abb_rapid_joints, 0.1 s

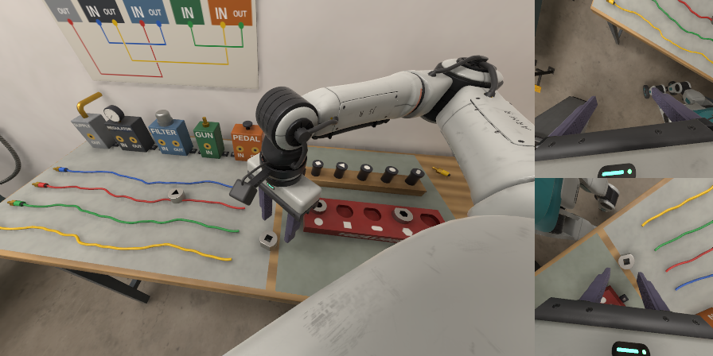R joints 95 47 -89 133 -84 92 -18, 317 -158 64, 0 -1 -100, 97 24 0, 62. L joints -1 124 15 89 125 -102 7, 365 474 282, 0 0 -100, 0 -100 0, 128. Torso joints 367. Base. Head -28 46. Camera 141 -37 437, 61 -32 -72, -47 -88 0
T_ROB_R: MoveAbsJ [95.5,47.0,-88.8,132.8,-84.0,91.5,-17.9], vmax, fine, tool0;
T_ROB_R: g_MoveTo 62.4;
T_ROB_L: MoveAbsJ [-1.3,124.1,14.9,88.9,124.5,-101.6,7.5], vmax, fine, tool0;
T_ROB_L: g_MoveTo 128.0;
Set_torso [367.5];
Set_base [0.0,0.0,0.0];
Set_head [-27.9,46.3];

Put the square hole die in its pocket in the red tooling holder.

T_ROB_R: MoveAbsJ [92.5,42.4,-90.8,132.0,-88.1,89.3,-14.3], vmax, fine, tool0;
T_ROB_L: MoveAbsJ [-1.3,124.0,14.9,88.9,124.5,-101.6,7.5], vmax, fine, tool0;
Set_base [-0.2,0.0,0.0];
